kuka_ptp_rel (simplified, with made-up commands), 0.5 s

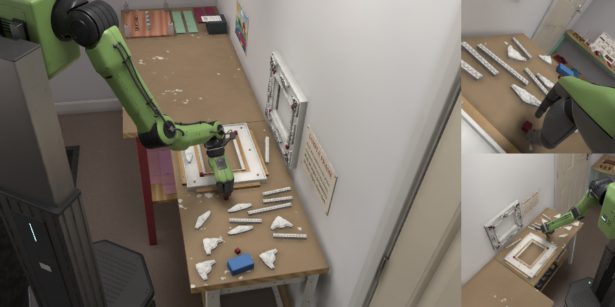R joints -4 29 66 -88 130, 255 -508 43, 0 0 -100, -70 -71 0, 12, tips 15 27 124, 15 66 125, 6 43 74, -10 40 66. Torso joints 920. Base. Camera -804 -930 1171, 72 28 -64, 39 -92 3

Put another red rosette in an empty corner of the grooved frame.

PTP_REL {A1 2.00, A2 -0.53, A3 -5.82, A4 4.68, A5 -1.29}
GRIP(12.4)
